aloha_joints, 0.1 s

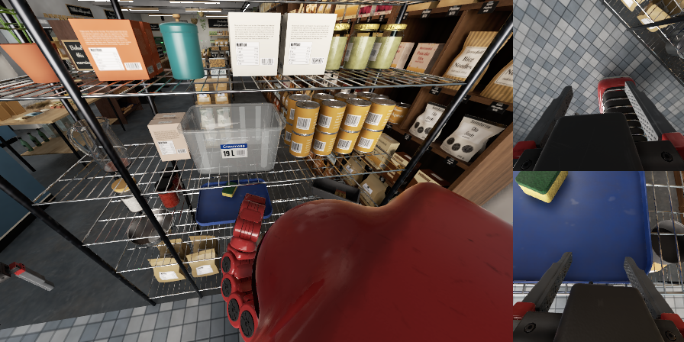R joints 39 5 -19 33 -41 -34 -19, 487 -505 66, 38 -45 -81, -75 -66 1, 80. L joints 49 35 -31 5 16 -39 19, 655 169 247, 0 0 -100, 0 -100 0, 80. Torso joints 789. Camera 136 -69 748, 47 -62 -62, -80 -60 0
[0.859, 0.618, -0.543, 0.088, 0.282, -0.680, 0.340, 1.00, 0.680, 0.083, -0.324, 0.581, -0.713, -0.589, -0.323, 0.99, 0.789]

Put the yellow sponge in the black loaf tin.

[0.859, 0.618, -0.542, 0.089, 0.283, -0.681, 0.340, 1.00, 0.590, 0.096, -0.384, 0.565, -0.851, -0.579, -0.318, 1.00, 0.789]
